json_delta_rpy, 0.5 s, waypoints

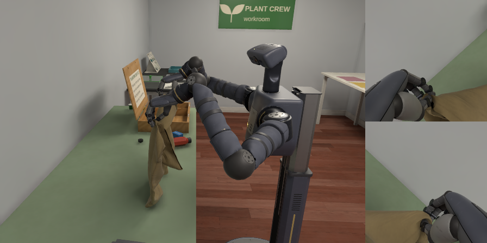R 531 -116 1220, 25 5 -97, 95 18 26, 0, tips 18 49 119, 22 62 125, 4 60 125, -12 56 122, -28 87 110. L 536 260 1219, 25 -5 -97, -95 18 -26, 0, tips 19 -52 119, 29 -59 126, 5 -53 124, -12 -51 122, -27 -54 109. Base. Camera 414 1288 1588, 2 -94 -33, -100 -3 2

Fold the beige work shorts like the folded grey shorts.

{"right": {"position": {"x": 53.5, "y": 0.0, "z": -50.0}, "rotation": {"roll": -0.5, "pitch": 2.3, "yaw": 0.1}, "thumb": {"thumb_x": 1.9, "thumb_y": 16.9, "thumb_z": -9.6}, "index": {"index_x": -2.0, "index_y": -18.2, "index_z": -7.5}, "middle": {"middle_x": 0.4, "middle_y": -10.5, "middle_z": -4.9}, "ring": {"ring_x": -0.1, "ring_y": 0.2, "ring_z": 0.0}, "little": {"little_x": 0.5, "little_y": 0.1, "little_z": 0.1}}, "left": {"position": {"x": 54.1, "y": 0.1, "z": -50.0}, "rotation": {"roll": 0.0, "pitch": 0.0, "yaw": 0.1}, "thumb": {"thumb_x": 0.4, "thumb_y": -19.0, "thumb_z": -11.6}, "index": {"index_x": -8.8, "index_y": 20.5, "index_z": -8.9}, "middle": {"middle_x": -0.3, "middle_y": 6.6, "middle_z": -3.3}, "ring": {"ring_x": 0.0, "ring_y": -0.8, "ring_z": 0.0}, "little": {"little_x": 0.1, "little_y": 0.0, "little_z": 0.0}}, "base": {"forward": 0.0, "left": 0.0, "turn_left": -0.1}}
